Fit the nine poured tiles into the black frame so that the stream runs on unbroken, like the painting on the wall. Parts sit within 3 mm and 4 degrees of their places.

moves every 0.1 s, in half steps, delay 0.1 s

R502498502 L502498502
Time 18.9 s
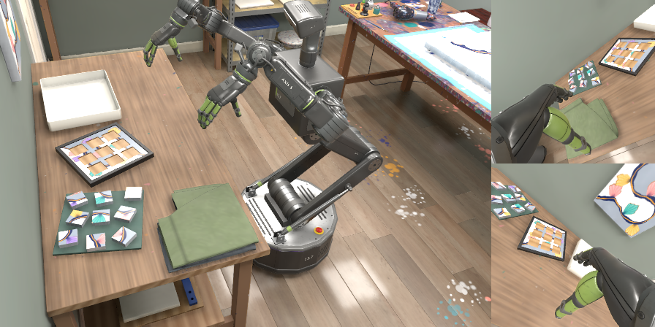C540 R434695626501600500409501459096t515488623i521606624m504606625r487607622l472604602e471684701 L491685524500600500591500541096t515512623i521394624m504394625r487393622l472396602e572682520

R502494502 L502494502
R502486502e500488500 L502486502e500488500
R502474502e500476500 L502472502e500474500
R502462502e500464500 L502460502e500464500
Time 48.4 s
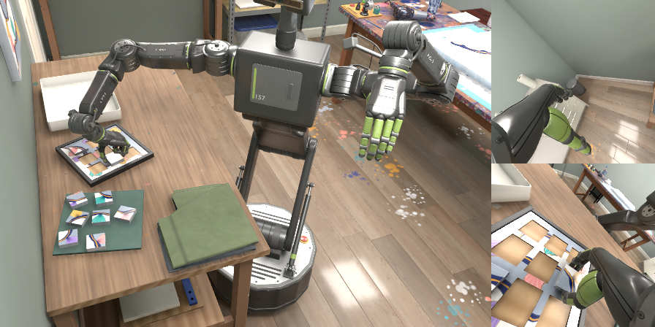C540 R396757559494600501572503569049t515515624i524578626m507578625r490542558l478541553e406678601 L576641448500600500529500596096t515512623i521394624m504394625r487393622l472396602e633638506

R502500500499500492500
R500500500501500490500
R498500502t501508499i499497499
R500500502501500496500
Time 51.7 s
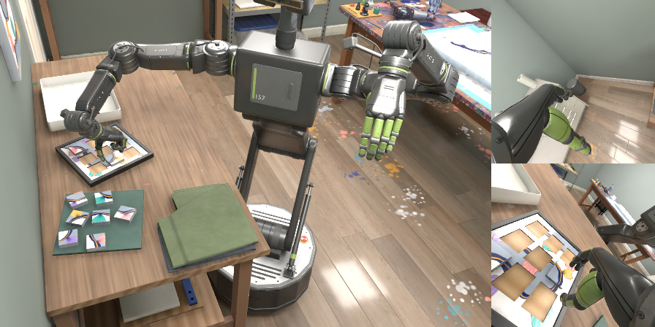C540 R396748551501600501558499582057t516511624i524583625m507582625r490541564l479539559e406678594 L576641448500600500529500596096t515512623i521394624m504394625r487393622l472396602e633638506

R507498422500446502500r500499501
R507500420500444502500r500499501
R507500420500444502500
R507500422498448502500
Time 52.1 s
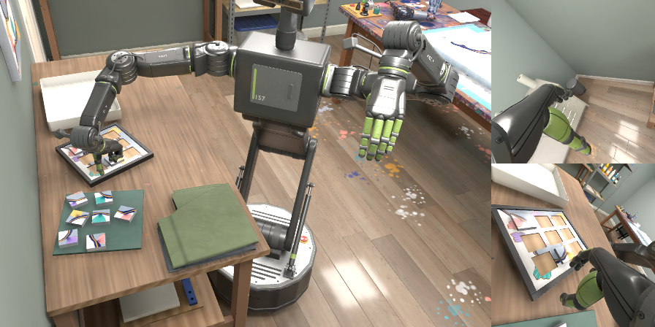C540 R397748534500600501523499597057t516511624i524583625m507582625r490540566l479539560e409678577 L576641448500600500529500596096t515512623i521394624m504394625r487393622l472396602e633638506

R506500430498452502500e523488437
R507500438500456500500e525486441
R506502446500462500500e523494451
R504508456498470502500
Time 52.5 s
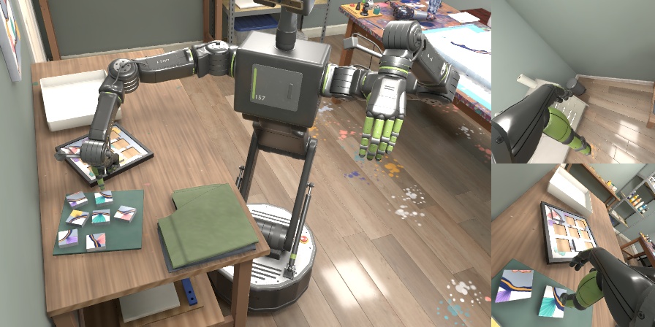C540 R398748518500600500486500599057t516511624i524583625m507582625r490540566l479539560e413677563 L576641448500600500529500596096t515512623i521394624m504394625r487393622l472396602e633638507

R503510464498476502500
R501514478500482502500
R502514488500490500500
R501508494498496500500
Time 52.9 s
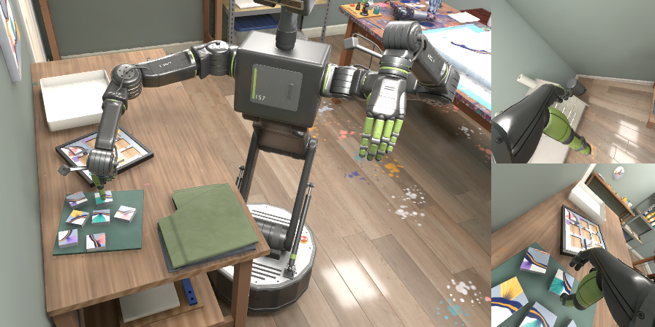C540 R398751510499600500467500594057t516511624i524583625m507582625r490540566l479539560e417678556 L576641448500600500529500596096t515512623i521394624m504394625r487393622l472396602e633638507

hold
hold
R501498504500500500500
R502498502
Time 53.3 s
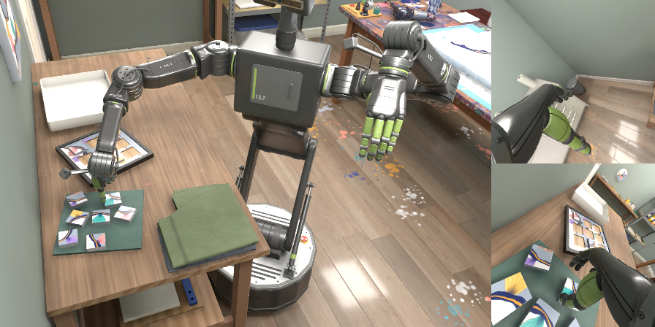C540 R398752509500600499465500594057t516511624i524583625m507582625r490540566l479539560e417678555 L576641448500600500529500596096t515512623i521394624m504394625r487393622l472396602e633638507

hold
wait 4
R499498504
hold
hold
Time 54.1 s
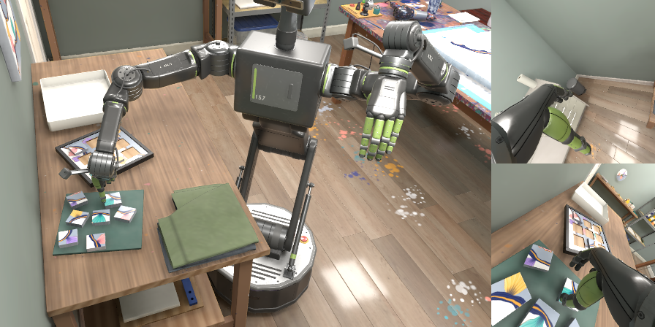C540 R398752509500600500465500594057t516511624i524583625m507582625r490540566l479539560e417678556 L576641448500600500529500596096t515512623i521394624m504394625r487393622l472396602e633638507

hold
R508496499t499500500m499501500
R516494498
R525492497m500501500
R531492498
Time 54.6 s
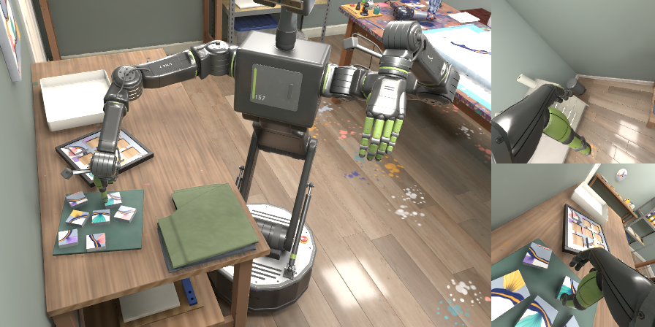C540 R400752509500600500465500594057t515511624i524583625m506583625r490540566l479539560e417678555 L576641448500600500529500596096t515512623i521394624m504394625r487393622l472396602e633638507

R527498498
R518504499
R510506499
hold
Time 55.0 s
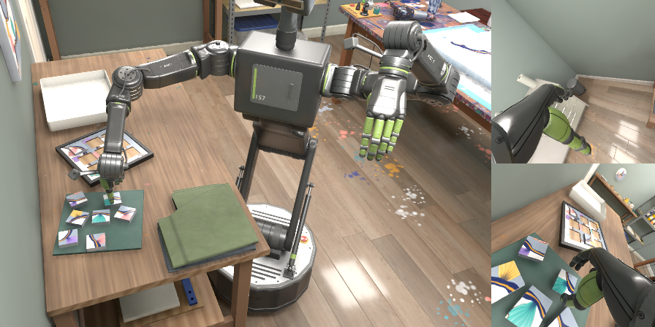C540 R405752508500600500465500594058t515511624i524583625m507583625r490540566l479539560e418678555 L577641448500600500529500596096t515512623i521394624m504394625r487393622l472396602e633638507

hold
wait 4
R502504500
R504510499
R504516501
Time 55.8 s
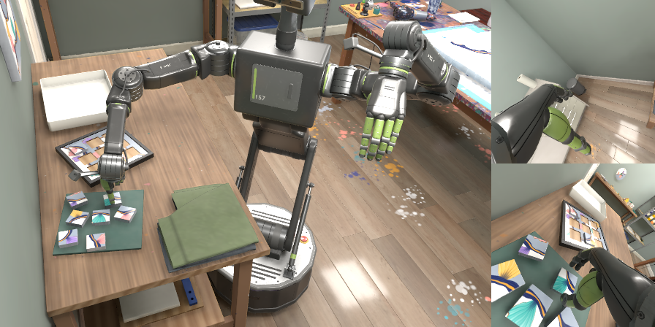C540 R405753508500600500465500594058t515511624i524583625m507583625r490540566l479539560e418679554 L576641448500600500529500596096t515512623i521394624m504394625r487393622l472396602e633638507

R502518502
R500516502
R500512502
hold
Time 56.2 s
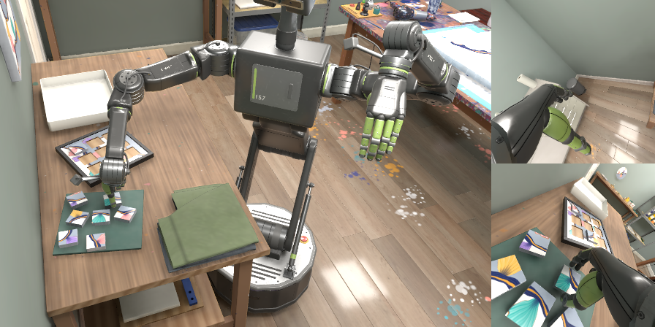C540 R405757508500600500465500594058t515511624i524583625m507583625r490540566l479539560e419681553 L577641448500600500529500596096t515512623i521394624m504394625r487393622l472396602e633638507

R502500502
hold
hold
Rt500505500i500495500m500495500
hold
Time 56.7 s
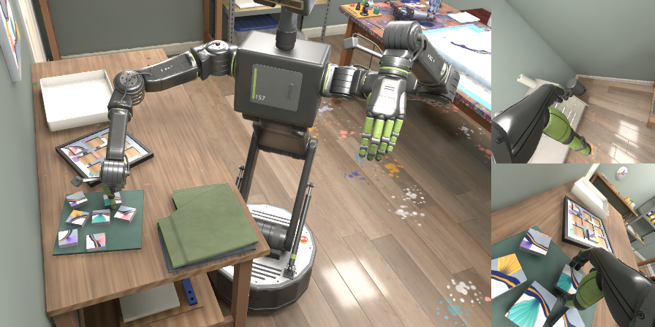C540 R406758508500600500465500594058t515511624i524583625m507583625r490540566l479539560e419681553 L577641448500600500529500596096t515512623i521394624m504394625r487393622l472396602e633638507

Rt500501500i499500500m500499500
Rt501509499i499496499m500497499r500500499l500501499
Rt501518498i499491499m500492498r500500497l501501498
Rt502526495i499487498m499488497l501500497
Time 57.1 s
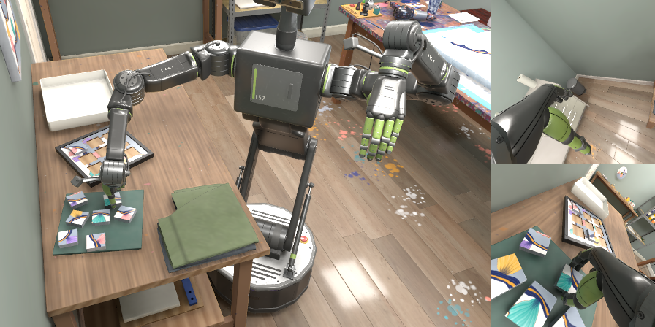C540 R406758508500600500465500594050t515514624i523579625m507580625r490540566l479539559e419681553 L576641448500600500529500596096t515512623i521394624m504394625r487393622l472396602e633638507

R500496502t501522496i499489499m499490498r500500497l501500497
R500488502t501519497r500500497
R500478502t501515498i500491499m500492499r500500497l500500498
R499466506t501512498i500493499m500494499r500500497l500500498
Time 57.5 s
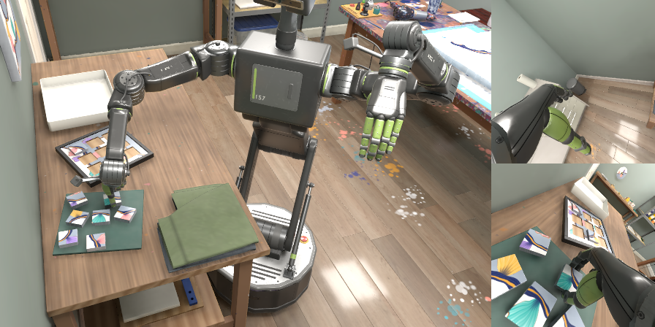C540 R405757508500600500465500594047t515516624i523578625m506579625r491540562l479539556e419681553 L576641448500600500529500596096t515512623i521394624m504394625r487393622l472396602e633638507

R494460513500496500500t501510499i500494500m500495500r500500497l500501498
R483462534500490500500t500507499i500496499m500496499l500501498
R470470554500484500500t500506500i500496500m500497500r499501498
R459480573500478500500t500505500i500497500r499502499l500501499
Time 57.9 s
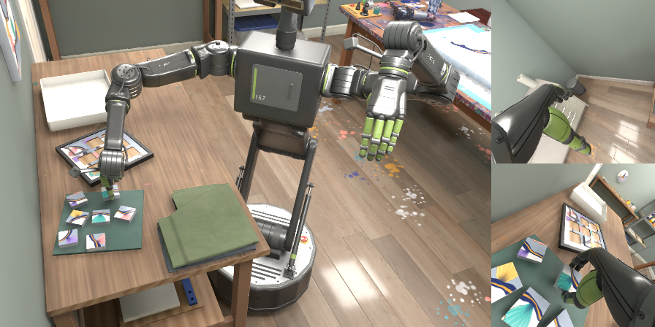C540 R404750511500600500462500593048t515515624i524578625m506579625r491540559l479540553e416677558 L577641448500600500529500596096t515512623i521394624m504394625r487393622l472396602e633638507

R452490584500476500500r499502500l500501500
R449494588500474500500r500501501l500500501
R451496586500474500500m500498499
R456500581502476500500r500500501
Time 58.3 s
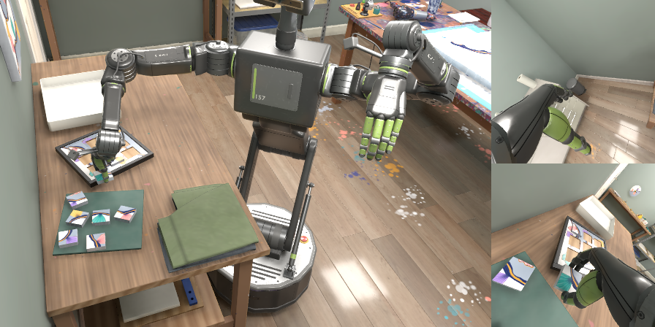C540 R394747528500600499446501584049t515515625i524578626m506579626r490542558l478541553e408674578 L576641448500600500529500596096t515512623i521394624m504394625r487393622l472396602e633638507

R459504571502478500500r500500501l501500501
R467510558500482500500t501506499
R477518545500488502500t501507499
R488524527500494502500m500497499
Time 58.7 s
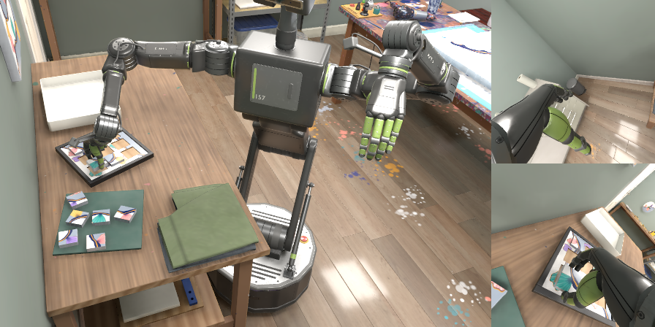C540 R385749543500600500433501574049t515515625i524578626m506579625r490542559l479541554e406674595 L576641448500600500529500596096t515512623i521394624m504394625r487393622l472396602e633638506

R497522510t501508499i499496499m500496499r500500499l500500499
R500512502i499495499r500500498l500500498
R500502500500500500500t501509499r500501498
Rt501510499m500496500r500501498l500501498
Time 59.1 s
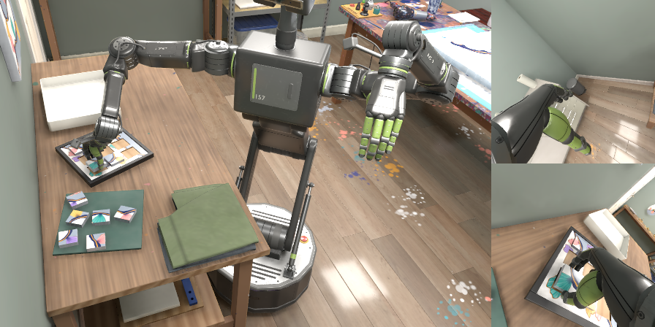C540 R383754546500600499431500573049t515515624i523578625m507579625r490542559l479541553e406675598 L576641448500600500529500596096t515512623i521394624m504394625r487393622l472396602e633638506

hold
Rr500501499
Rt500510499
Rt500509499
